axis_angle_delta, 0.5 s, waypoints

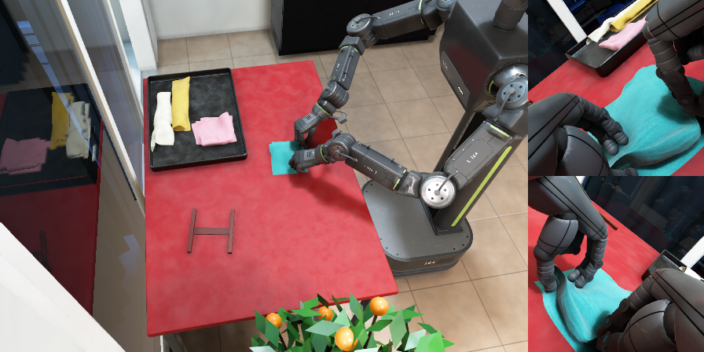R 563 -31 27, 16 22 -96, 95 25 21, 0, tips 13 31 105, 19 36 103, 6 39 105, -9 36 47, -19 35 43. L 583 47 15, 6 -20 -98, -97 23 -10, 21, tips 13 -22 104, 20 -56 105, 5 -55 105, -9 -33 55, -18 -33 50. Base. Camera 849 900 1161, -10 -58 -81, -99 15 1

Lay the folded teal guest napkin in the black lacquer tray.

right position: 0.0 0.0 0.0; thumb: 0.1 1.5 -0.5; index: -0.1 -0.2 -0.1; middle: -0.2 -0.6 -0.3; ring: 0.0 0.0 0.0; little: 0.0 0.0 0.0
left position: 0.9 -0.2 -0.2; rotation: -0.25 -0.97 -0.07 0.1; gripper: 0.5; thumb: -0.1 -0.7 0.0; index: 0.0 0.9 0.0; middle: 0.0 1.0 0.0; ring: 0.0 0.0 -0.1; little: 0.0 0.0 0.0
